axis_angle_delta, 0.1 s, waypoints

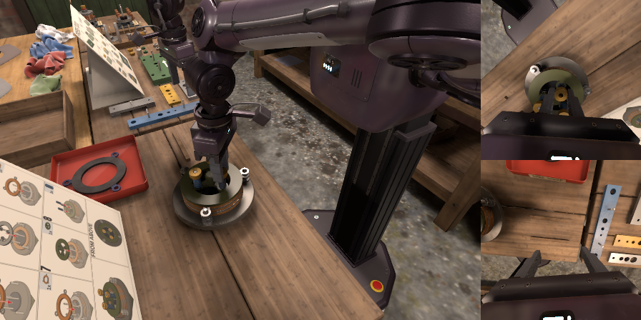R 408 -307 172, 0 1 -100, 18 -98 -1, 80. L 436 10 124, 0 0 -100, 67 74 0, 24. Base. Camera 574 424 537, -30 -68 -66, -90 44 -5

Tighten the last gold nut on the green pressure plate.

right position: 0.0 0.0 0.0; rotation: 0.19 0.33 0.93 0.4; gripper: 8.1
left position: 0.0 0.0 0.1; rotation: 0.01 0.00 -1.00 14.8; gripper: 0.0
base: 0.0 0.0 0.0
